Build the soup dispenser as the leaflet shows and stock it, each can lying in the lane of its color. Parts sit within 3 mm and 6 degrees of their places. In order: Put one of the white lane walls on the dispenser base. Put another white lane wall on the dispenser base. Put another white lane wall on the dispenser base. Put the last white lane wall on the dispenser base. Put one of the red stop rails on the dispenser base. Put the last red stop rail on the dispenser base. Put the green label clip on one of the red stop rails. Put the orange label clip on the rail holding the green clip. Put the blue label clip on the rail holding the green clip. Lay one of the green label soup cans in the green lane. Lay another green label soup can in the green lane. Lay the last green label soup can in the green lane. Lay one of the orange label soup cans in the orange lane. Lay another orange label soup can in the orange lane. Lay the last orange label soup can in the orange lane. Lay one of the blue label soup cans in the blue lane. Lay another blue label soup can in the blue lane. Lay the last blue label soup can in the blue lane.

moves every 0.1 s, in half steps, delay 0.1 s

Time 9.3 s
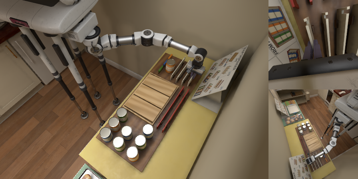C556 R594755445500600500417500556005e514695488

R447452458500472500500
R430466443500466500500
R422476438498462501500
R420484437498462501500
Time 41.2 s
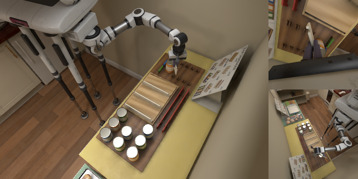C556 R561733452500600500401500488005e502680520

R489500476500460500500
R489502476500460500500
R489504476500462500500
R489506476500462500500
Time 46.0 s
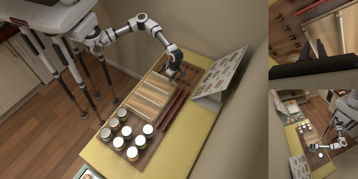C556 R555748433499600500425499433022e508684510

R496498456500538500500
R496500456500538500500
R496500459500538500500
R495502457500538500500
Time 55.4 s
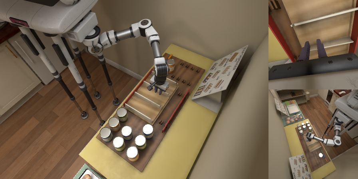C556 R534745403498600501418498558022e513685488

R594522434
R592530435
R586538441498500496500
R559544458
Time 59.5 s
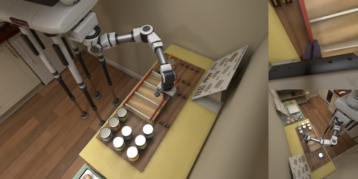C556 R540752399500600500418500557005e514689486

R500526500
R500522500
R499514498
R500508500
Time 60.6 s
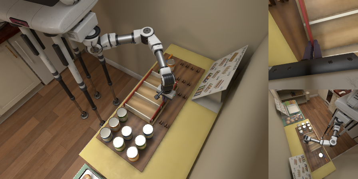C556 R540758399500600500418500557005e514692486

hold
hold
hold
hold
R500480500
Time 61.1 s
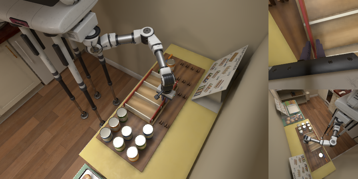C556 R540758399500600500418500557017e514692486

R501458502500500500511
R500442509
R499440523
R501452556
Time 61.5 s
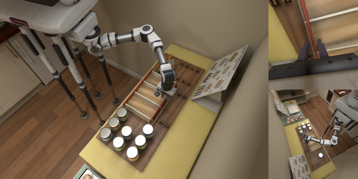C556 R540747401500600500418500558028e514686488

R502470586
R501488605
R500496607
R501500609
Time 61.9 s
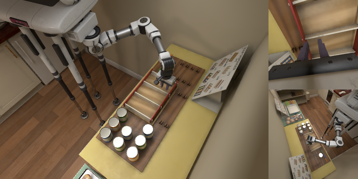C556 R540743421501600500418501558028e509684507

R500502607
R500506607
R500510607
R500512607
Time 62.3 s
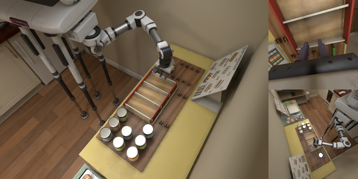C556 R540745444501600500418501558028e500684525

R500516607
R502520606
R501526602e446520564
R501536589e452528554
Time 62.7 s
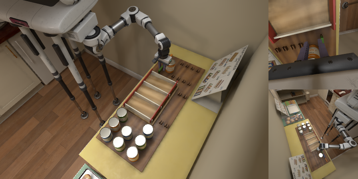C556 R541749466501600500418501558028e489687541

R499546569
R498550538
R500548512
R500530500
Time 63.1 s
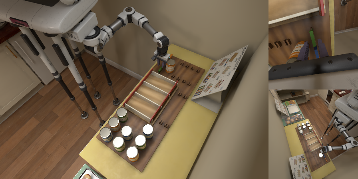C556 R541759475500600500418500558028e484692546

hold
R500500500
hold
R500502500
R502508499498500501500
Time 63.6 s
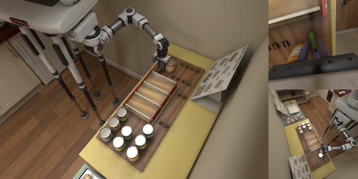C556 R541760475501600500418500557028e484693546

R503514501
R503520501
R500524500
R499522498
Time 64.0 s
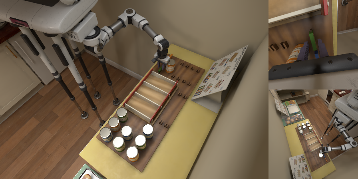C556 R541764475500600500418500557028e484695546

R500516500501500502472
R500510500
R500506500
hold
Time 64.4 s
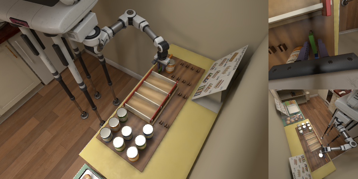C556 R541766475499600500418499557014e485696545

hold
hold
R500480500
R500458500
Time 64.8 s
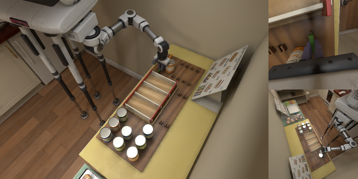C556 R541765475499600500418499557011e485696545

R496436497
R486428492
R463434470
R440448449500500500500
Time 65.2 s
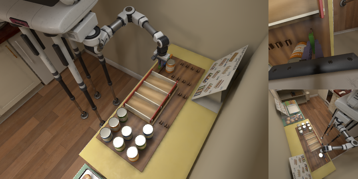C556 R537752472500600500418500557011e484688546

R424460437
R419468435
R419476433
R424486437498500501500
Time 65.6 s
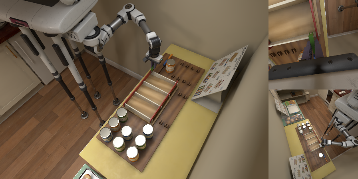C556 R521744459500600500418500557011e486683543

R445506455
R470522475
R489520492
R496510497
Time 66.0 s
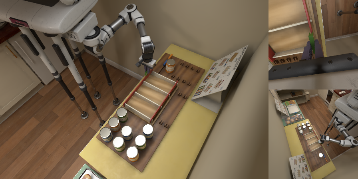C556 R513747453500600500418500557011e488683540

hold
hold
R503502501
R503506501
R502508499
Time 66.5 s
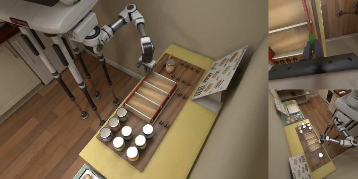C556 R514747453500600500418500557011e488684540

R500510500
R500514500
R500516500
R500514500
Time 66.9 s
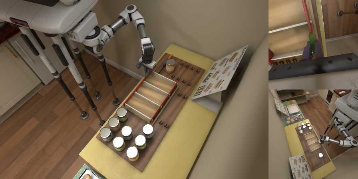C556 R514750453500600500418500557011e489685540

R500512500
hold
hold
hold
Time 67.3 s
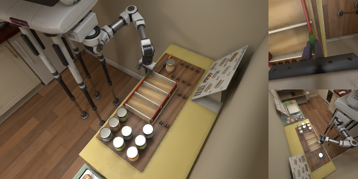C556 R514752453500600500418500557011e489685540

R500502500500500500513
hold
hold
hold
hold
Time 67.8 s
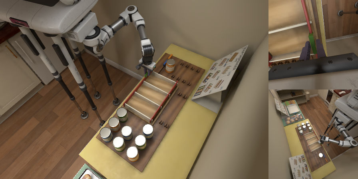C556 R514752453500600500418500557024e489686540

hold
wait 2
R500478500
R501458502500500500505
R511446512
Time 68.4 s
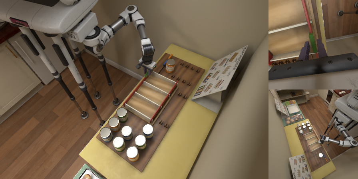C556 R514748453500600500418500557024e488683540

R525450525
R548468549
R564490570
R572506581e471518530
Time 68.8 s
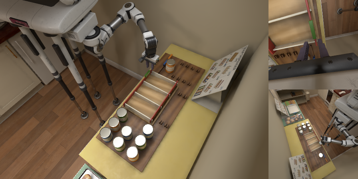C556 R522741462500600499418500557029e483682544

R575512582e477522524
R574516580502500499500e483520519
R574518580
R574522580
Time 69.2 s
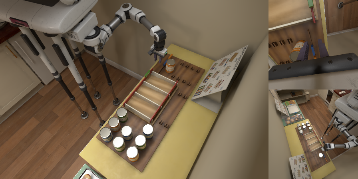C556 R538744479499600500418500557029e479686549

R574526580
R573528579
R572532577
R568536574
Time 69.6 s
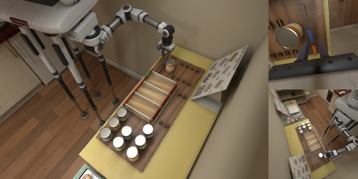C556 R553749496499600499418500557029e480690549

R563544568
R544546547
R523544521
R507526505
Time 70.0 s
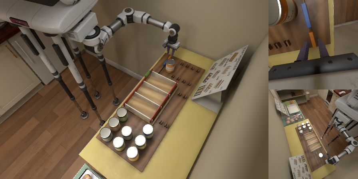C556 R562759506499600499418500557029e482695548

R503510501
hold
hold
R499506498
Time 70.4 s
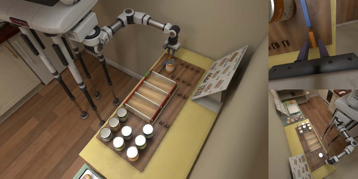C556 R563760506500600500418500557029e482696548

R499514498
R499522498
R501524497
R500520500
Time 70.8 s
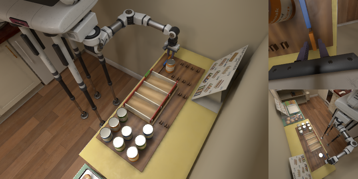C556 R563764506500600500418500557029e482698547

R500514500502500499471
R500510500
R500508500
R500504500
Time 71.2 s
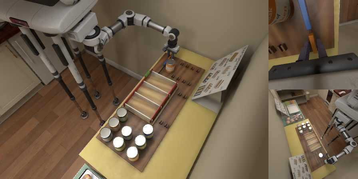C556 R563766506500600500418500557012e482699547

hold
hold
R500480500
R500458500
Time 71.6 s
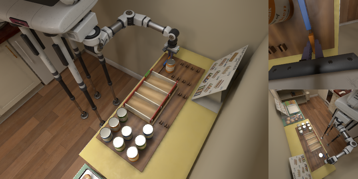C556 R563765506500600500418500557011e482698547

R499436498
R492426490
R474432469
R451446445
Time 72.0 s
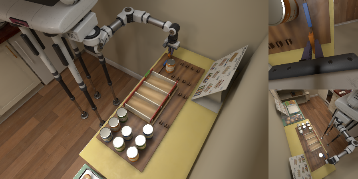C556 R560751503500600500418500557011e481691548

R438460429e489482506
R434468422
R432476419498500501500
R430478418
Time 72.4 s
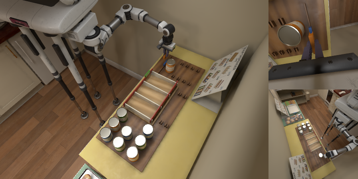C556 R547744487501600501418500557011e480686549

R430482418
R430484418
R430488418
R430490418
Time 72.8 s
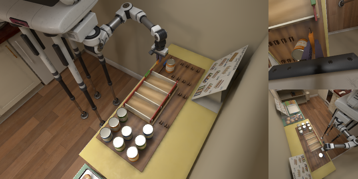C556 R532741470501600501418500557011e482683546

R430490418
R430492418
R430494418
R430498418
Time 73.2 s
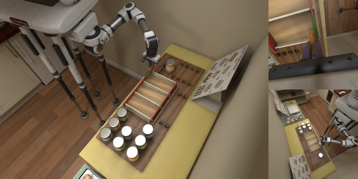C556 R517739453501600501418500557011e488680539

R430500418
R431506420
R434514422
R440522428
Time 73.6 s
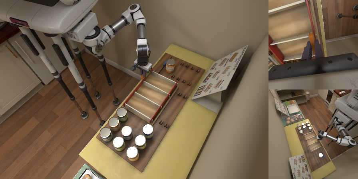C556 R503740436501600501418500557011e498677526

R458532452
R480538477
R494526494
hold
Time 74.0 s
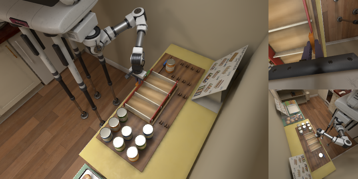C556 R497747429501600500418500557011e502679519

hold
hold
R500504500
R498508501501500502500
R498510501
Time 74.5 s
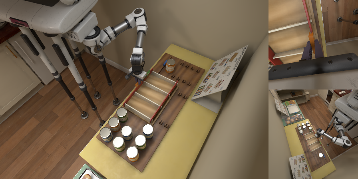C556 R497747429501600500418500557011e503679519

R500510500
R500514500
R500516500
R500514500
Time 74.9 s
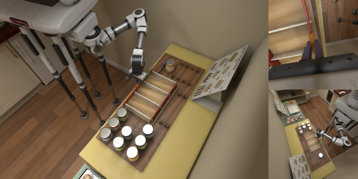C556 R497750429500600501418500557011e503680519

R500510500
R500506500
hold
hold
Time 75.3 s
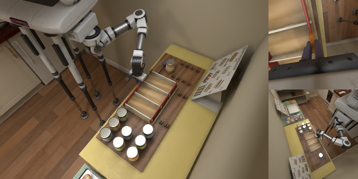C556 R497752429500600501418500557011e503681519

R500502500500500500513
hold
hold
hold
hold
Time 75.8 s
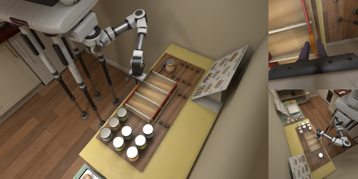C556 R497752429500600501418500557024e503681519

hold
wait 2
R500480500
R505460504500500500496
R521452522
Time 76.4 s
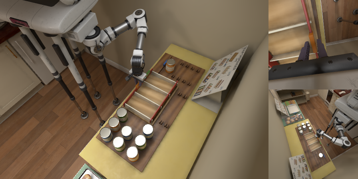C556 R497748430500600501418500557024e502679519

R541456546
R558466564
R567476575
R570484578
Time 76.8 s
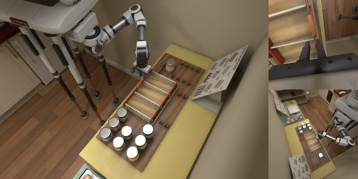C556 R508740442500600500418500558020e494678531

R571490580
R571494580
R572496581
R572496581
